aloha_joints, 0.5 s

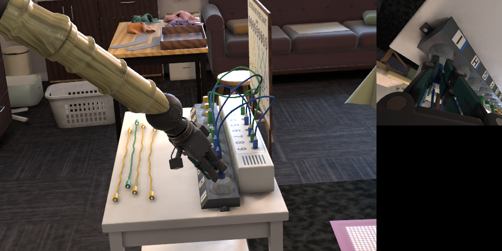R joints 138 52 8 101 -69 -13 6, 807 -504 891, 57 17 -81, -30 95 -1, 13. Torso joints 621. Base. Camera 303 -1841 1515, 30 90 -33, 94 -33 -6
[2.402, 0.913, 0.145, 1.765, -1.205, -0.219, 0.100, 0.11, 0.621, 0.000, 0.000, 0.000]

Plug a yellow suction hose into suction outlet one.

[2.399, 0.912, 0.146, 1.765, -1.203, -0.225, 0.099, 0.22, 0.621, 0.000, 0.000, 0.000]
